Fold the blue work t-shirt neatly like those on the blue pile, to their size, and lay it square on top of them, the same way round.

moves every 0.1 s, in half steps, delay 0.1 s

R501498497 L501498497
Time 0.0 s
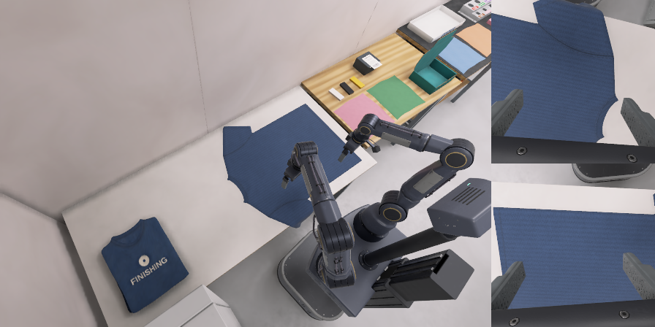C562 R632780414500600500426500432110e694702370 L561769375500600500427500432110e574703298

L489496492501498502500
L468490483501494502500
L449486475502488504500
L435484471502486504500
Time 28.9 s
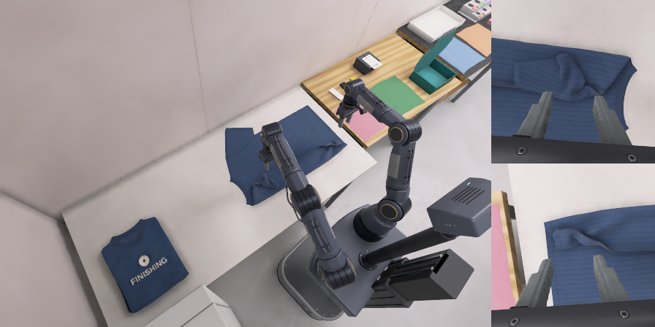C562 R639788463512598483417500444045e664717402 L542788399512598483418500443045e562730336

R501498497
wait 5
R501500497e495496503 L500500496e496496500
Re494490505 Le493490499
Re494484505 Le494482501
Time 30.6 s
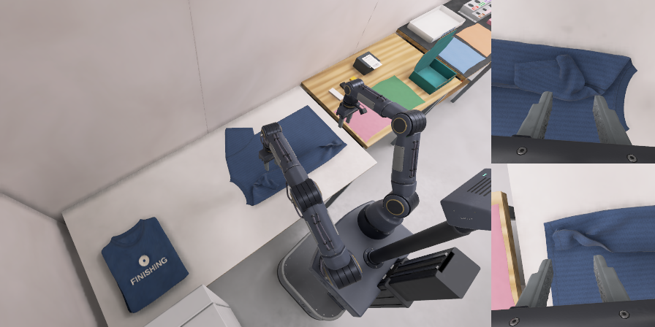C562 R639789463512598483417500444045e662705405 L542789399512598482418500443045e560717336

Re492476511 Le495476507
Re494480510 L501498497e497480506
R501496497e495484507 Le496484505
Re495488507
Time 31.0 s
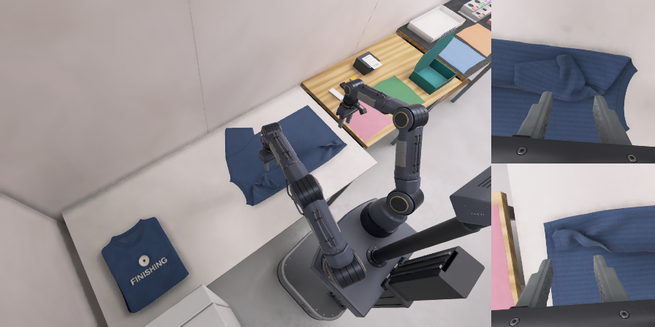C562 R639789463512598483417500444045e661699407 L542789399512598482418500443045e559712337

hold
hold
hold
hold
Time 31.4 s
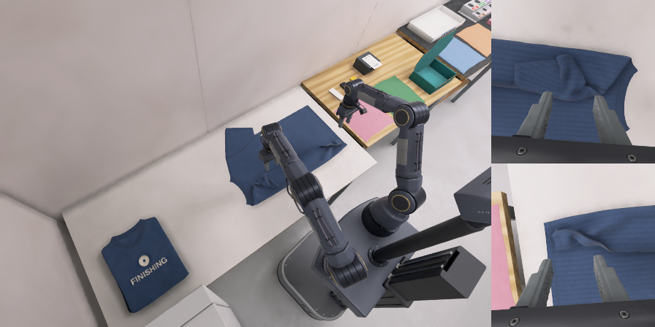C562 R639789463512598483417500444045e661697408 L542789399512598482418500443045e558710337

hold
R498496496 L500496496
R499498494 L501496493 B501499500
R498498492 L499498489 B502499499
R499498489 L501500488 B503498498
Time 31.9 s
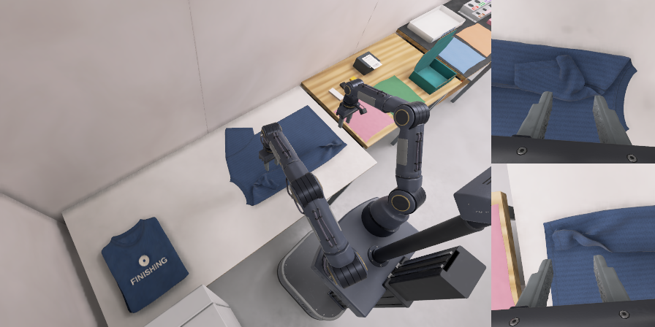C562 R639788463512598483417500444045e661697408 L542788399512598482418500443045e558709337

R498496488 L499498485 B504497498
R497496486 L500496482 B505497498
R498498483500498500500 L500498479500498500500 B506497497
R496498480 L499500476 B507496497
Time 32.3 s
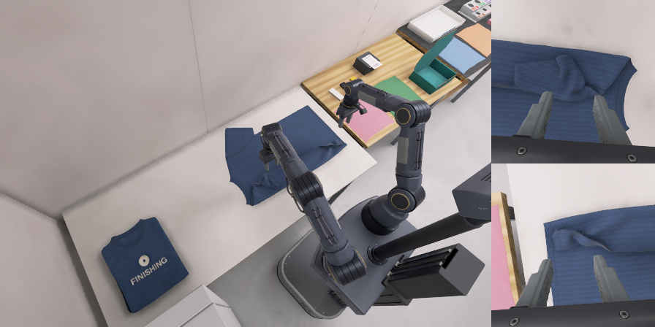C562 R639788463512598483417500444045e661696408 L542788399512598482417500444045e558707337

R495498478500498500500 L499498473 B508495496
R497498477 L501498472500498500500 B509494496
R496498475500498500500 L501498468 B510494495
R495498473 L498498467 B511494496
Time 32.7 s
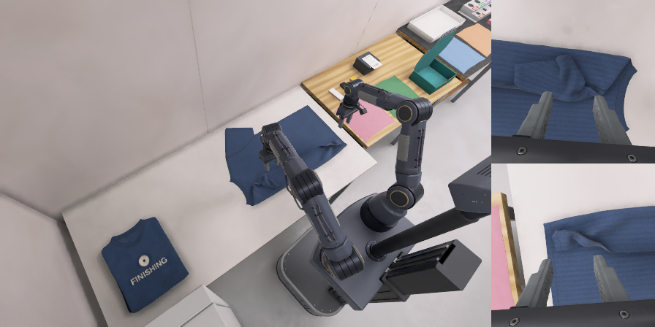C562 R639788463512598483417500444045e662694410 L542789399512598482418500443045e557704338

R495498469500498500500 L498498462500498500500 B511493495
R495498469500498500500 L498498462 B512492495
R495496469 L502498461500498500500 B512492494
R494498467500498500500 L501498459500498500500 B513492494
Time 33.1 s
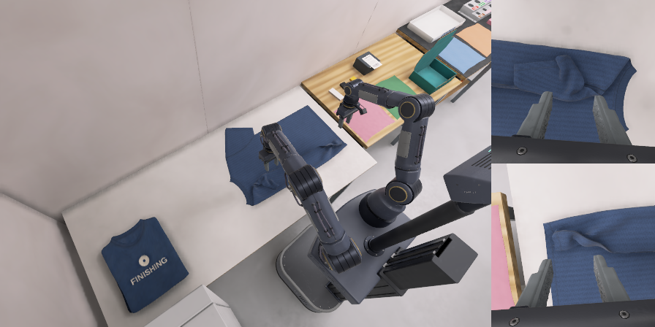C562 R639788462512598483417500444045e664691412 L542788399512598482417500444045e556700340

R493498465500496500500 L499500455500498500500 B513492494
R492498463 L499498455500498500500 B515491493
R492498463500498500500 L499498455500496500500 B515491493
R495498464500498500500 L499498455 B515491493
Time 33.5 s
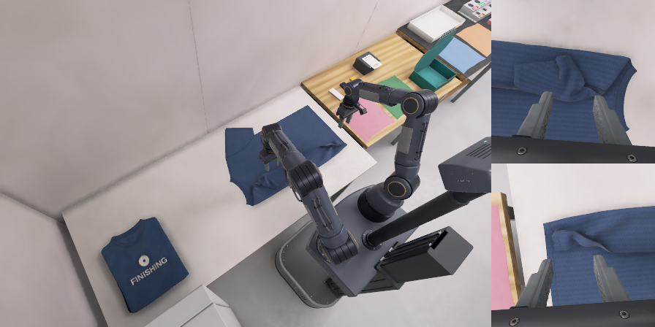C562 R639788462512598483417500444045e665689415 L542789399512598482417500444045e554696341

R494498463500496500500 L498498454500498500500 B515491493
R495498460 L500498453500498500500 B515491493
R493498461500498500500 L499498451500496500500 B515490493
R492498463500498500500 L499500451 B515490493
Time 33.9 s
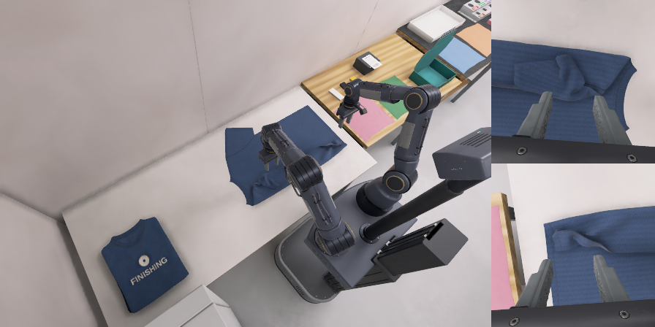C562 R639788462512598483417500444045e667686418 L542788399512598482417500444045e554692343

R494498463500496500500 L500498453500498500500 B515490493
R494498463 L501498454500498500500 B515491493
R493498461500498500500 L500498453500496500500 B515491493
R492500463500498500500 L499500455 B515491493
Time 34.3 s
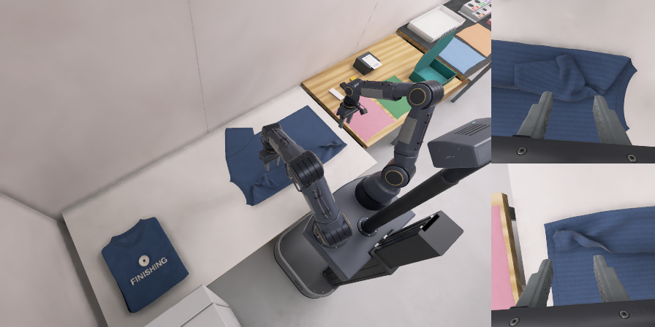C562 R639788462512598483417500444045e670684421 L542788399512598483417500444045e553688345

R494498463 L499498455500498500500 B515491494
R495498464500496500500 L499498455500498500500 B514491494
R494498467 L500498457500496500500 B513491494
R494498467 L501498459 B513492493
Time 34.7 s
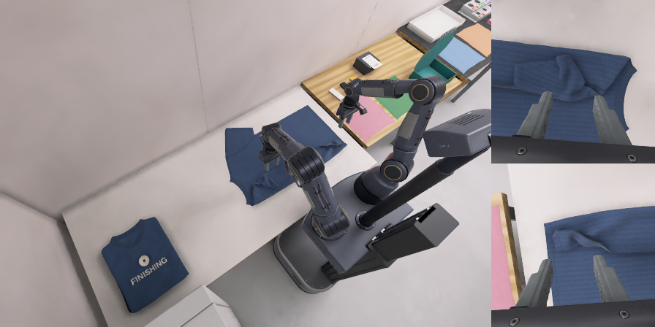C562 R639788462512598483418500443045e672682425 L542789398512598483417500444045e553685347

R495498469500498500500 L500498462500498500500 B513493494
R496500471 L498500462 B512493495
R496498471500498500500 L498500462500498500500 B512493495
R497498472 L501498468 B511493495
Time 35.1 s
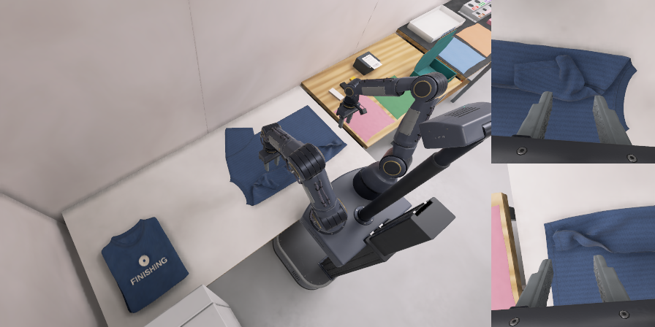C562 R639788462512598483417501444045e673681428 L542789398512598483417500444045e554683349

R496500475498498501500 L501498472500498500500 B509494495
R497500477 L501498472 B508494496
R496498480501498502500 L501500472500498500500 B508495496
R497498481 L500500478 B508496497
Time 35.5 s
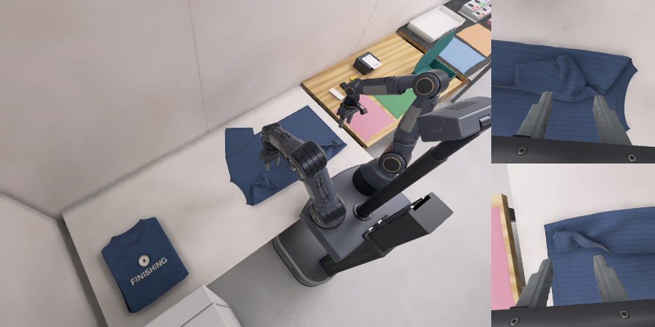C562 R640788462512598482417500444045e675680431 L542788399512598483417500444045e554682351

R498498483500498500500 L500498479 B507496497
R498498488 L500498482 B505497498
R501500488 L502498486500498500500 B504497498
R501500488 L501498488 B503498498
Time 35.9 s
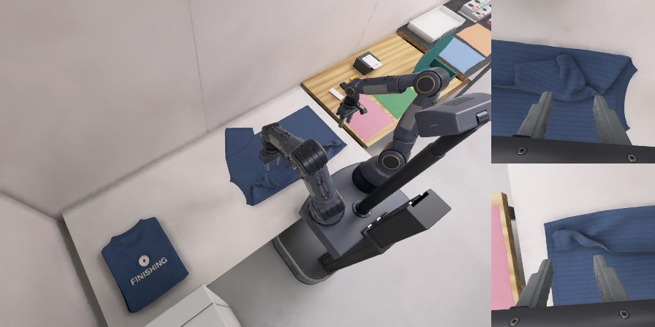C562 R639788463512598483417500444045e676680432 L542788399512598483417500444045e555681352

L501500493 B502498499
R500498496
hold
L501498497
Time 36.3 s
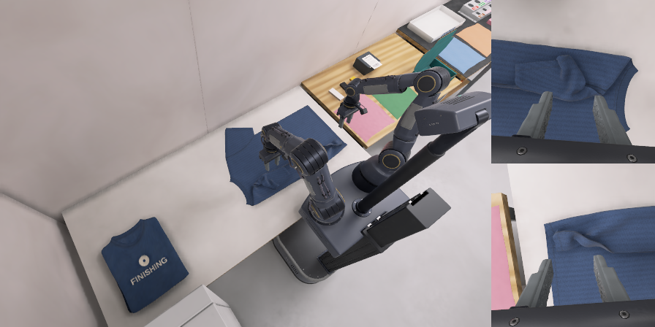C562 R640788462511598483417500444045e677679433 L542789399512598483418500443045e555681352

hold
hold
hold
R506514495503500501477 L505514497504498503510
R511528492504500503500 L509530495507494505500
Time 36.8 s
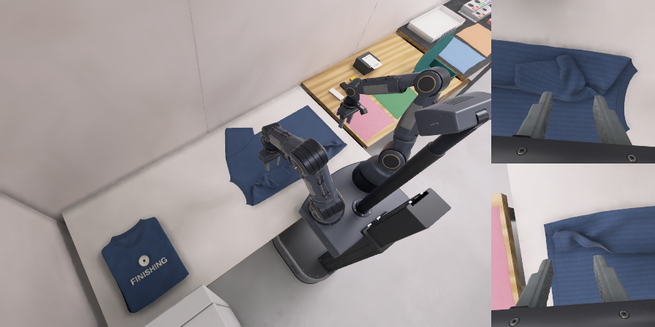C562 R640788462511598483417500444045e677679433 L542789399512598483418500443045e555681352

R516540487505500504500 L513544491509492509500
R516546487507500505500 L513550491511492512500
R519554485507500505500 L518556491514490513500
R519558485508500507500 L518558491515490512500
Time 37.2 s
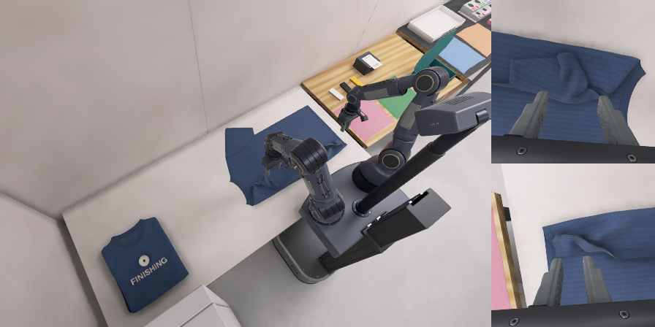C562 R642797460509599487417500444022e676680434 L544798397506599490421499439055e555681353

R521560484510500506500 L518562491515488512500
R521560484510500506500 L517564489514488513500
R521558484507498505500 L517562489514488513500
R521558484507498505500 L519562490515490512500
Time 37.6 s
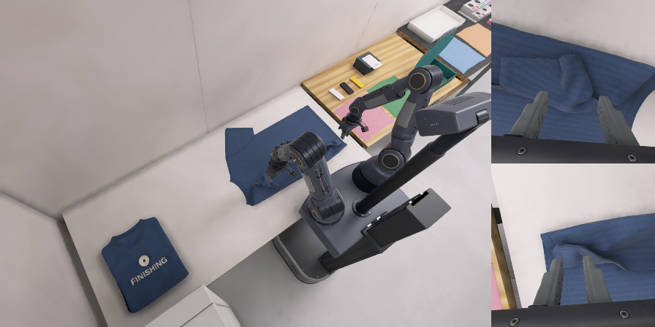C562 R647810457505600493417500444022e673682438 L548812395497600501427498432055e555682360

R519554485507500505500 L519556492515490510500
R518550486507500505500 L518552491513490511500
R517542489507500505500 L514544493512492510500
R513536491506500503500 L509536495509494509500
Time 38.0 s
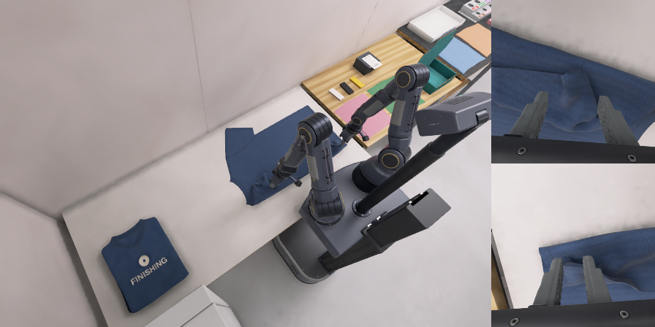C562 R650822454501600498418500443022e665686445 L551824393489599509432499427055e565687382

R507538492 L501538497505496506500
R502538495 L497540499
R501536497 L496538500
R502526499 L500530500502500499500
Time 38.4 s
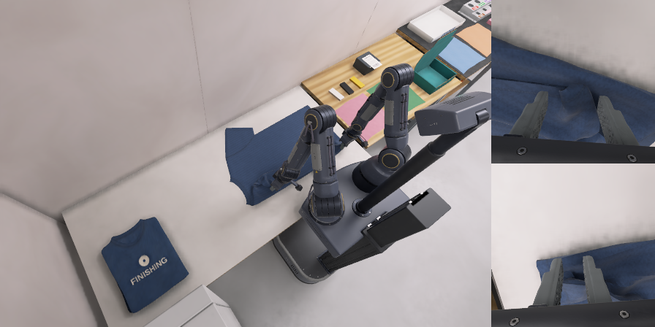C562 R651830453500600500418500443022e656692450 L551832393485598512434499425055e575698401

R502514499 L502518499
hold
hold
L499498498
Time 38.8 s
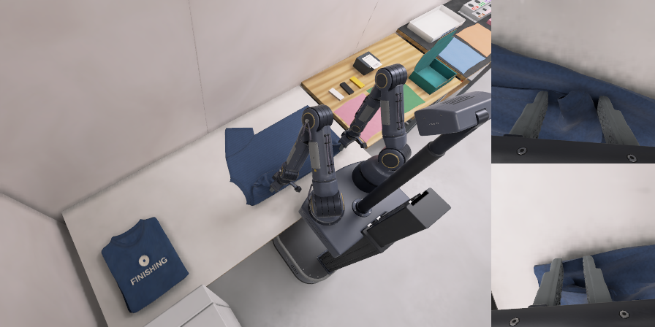C562 R652833453500600500418500443022e652696453 L551835394486598513434500425055e574703406

R499500498
L499500498500500500490
L501500497500500500490
L502498499500500500490
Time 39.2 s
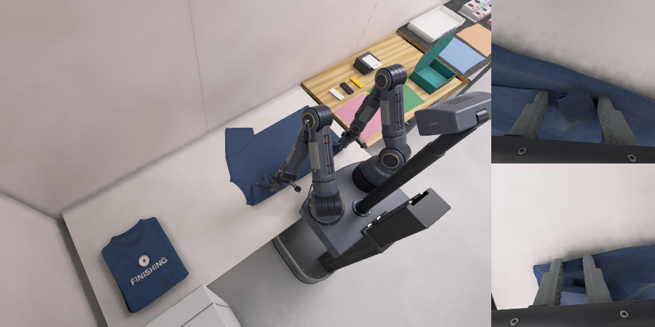C562 R651833453500600500418500443022e652696453 L551835393486598513434500425055e574703406

L502498499
L502500499500500500490
L501500497500500500490
L499500498500500500490
